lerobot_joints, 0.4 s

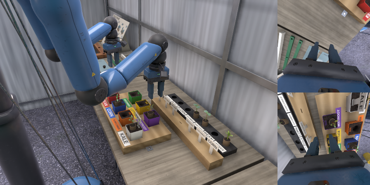R joints -13 5 105 0 -110 -67, 446 -128 998, -1 1 -100, -98 17 1, 35. L joints 10 5 105 0 -110 90, 453 282 1001, 0 0 -100, -98 -17 0, 35. Torso joints 845. Base. Camera -31 -737 1457, 47 73 -50, 84 -55 -1
{"right_j1.pos": -13.2, "right_j2.pos": 4.6, "right_j3.pos": 104.9, "right_j4.pos": 0.5, "right_j5.pos": -109.9, "right_j6.pos": -66.7, "right_grip.pos": 37, "left_j1.pos": 10.1, "left_j2.pos": 5.0, "left_j3.pos": 105.0, "left_j4.pos": 0.2, "left_j5.pos": -110.1, "left_j6.pos": 89.9, "left_grip.pos": 38, "t1.pos": 845.0, "forward.pos": 0.0, "left.pos": 0.0, "turn_left.pos": 0.0}

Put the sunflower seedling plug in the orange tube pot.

{"right_j1.pos": -1.8, "right_j2.pos": 12.9, "right_j3.pos": 90.7, "right_j4.pos": 0.0, "right_j5.pos": -103.7, "right_j6.pos": -78.2, "right_grip.pos": 37, "left_j1.pos": 10.1, "left_j2.pos": 5.0, "left_j3.pos": 105.0, "left_j4.pos": 0.1, "left_j5.pos": -110.1, "left_j6.pos": 89.9, "left_grip.pos": 38, "t1.pos": 845.0, "forward.pos": 0.0, "left.pos": 0.0, "turn_left.pos": 0.0}
